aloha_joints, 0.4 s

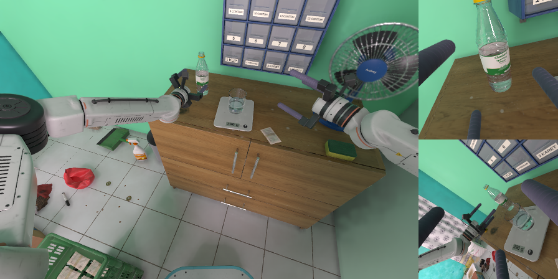R joints 155 93 22 126 -16 0 106, 639 -280 249, 82 57 -3, 57 -82 -6, 116. L joints 98 30 60 86 -21 42 109, 877 68 112, 94 -31 -17, -31 -95 0, 116. Torso joints 629. Camera 133 -3 584, 65 -1 -76, -1 -100 0
[1.705, 0.532, 1.055, 1.507, -0.363, 0.725, 1.900, 1.00, 2.702, 1.616, 0.380, 2.191, -0.283, -0.002, 1.844, 1.00, 0.629]

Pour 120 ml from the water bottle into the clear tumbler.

done
